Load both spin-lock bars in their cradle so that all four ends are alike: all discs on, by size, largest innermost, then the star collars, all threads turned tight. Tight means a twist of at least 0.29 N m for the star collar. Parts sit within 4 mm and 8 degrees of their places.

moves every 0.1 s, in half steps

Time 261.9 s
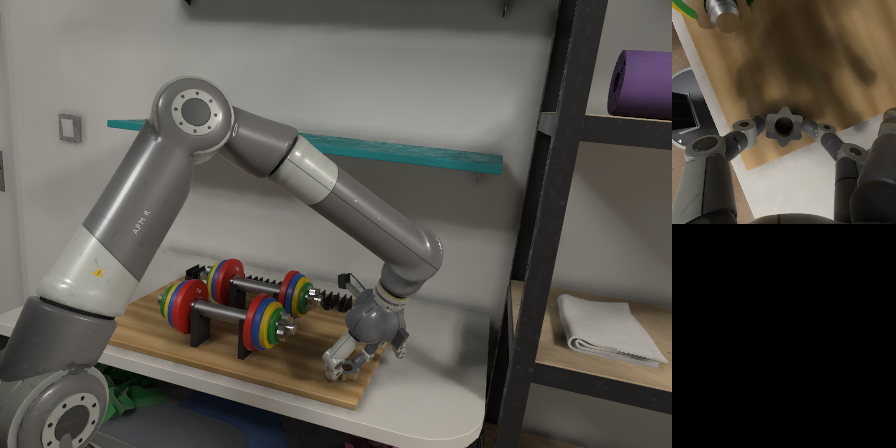C514 R518622462470591529569500572048t500463676i530625657m500534678r470624657e454513422

Rt500511500m500488500
R501504502t500512500m500501500
Rt500504499i500499501m500492498
Rt500515495i500496504m500474490r500497503
R501504502t500525490i500493506m500457481r500493506
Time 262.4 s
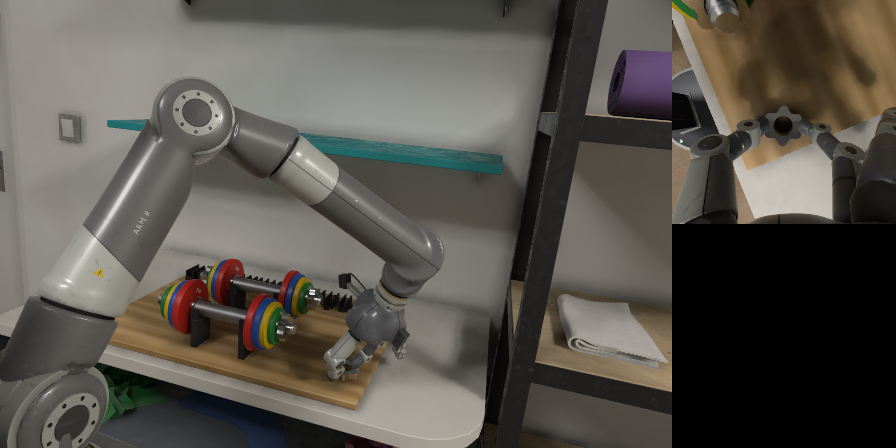C514 R518622462469591529569501572035t500468676i530623659m500526677r470623658e454514422

Rt500530487i500491507m500456478r500491507
Rt500532487i500491507m500457478r500490508
R501498502i500494505r500493505
R499480503501500497500i500497502r500497502
R492456506498500494500t500529489i500498501m500459481r500498501
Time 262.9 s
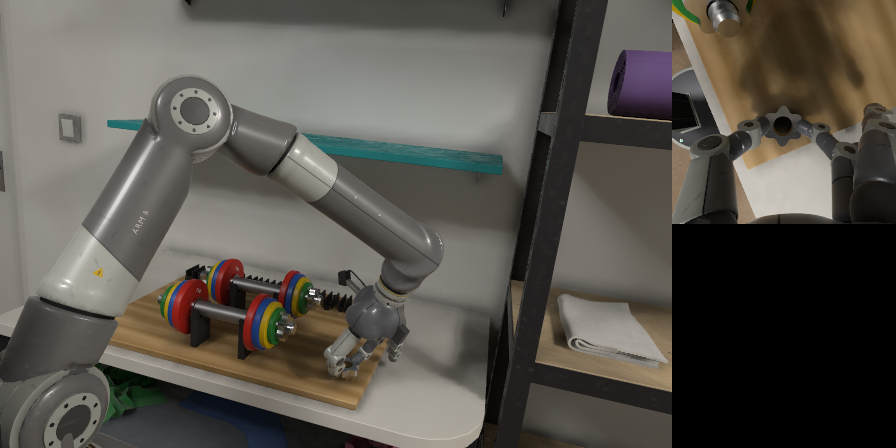C514 R518619463470591528569500572033t500469675i530609670m500526677r470609669e453513422

R469436519494498485500m500458480r500497502
R448426534491498477500t500527490i500496502m500462483r500495503
R432424539488498472500t500529488i500495503m500458479e420452422
R431428540487496470500t500531487i500495503m500456477e433460413
R427432543487496470500i500495502r500497501
